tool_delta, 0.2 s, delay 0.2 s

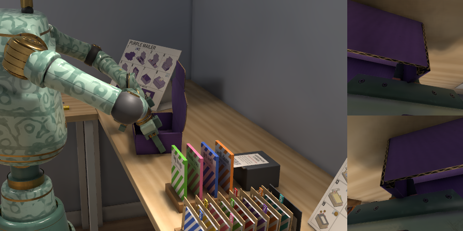R -39 626 1536, 47 88 7, -13 0 99, 9. L -71 623 1769, 50 86 7, -16 1 99, 10. Base. Camera 647, 0 31 95, 100 -1 0

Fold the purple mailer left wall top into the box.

R502501506499498499496 L508503515499500500499 B500500500
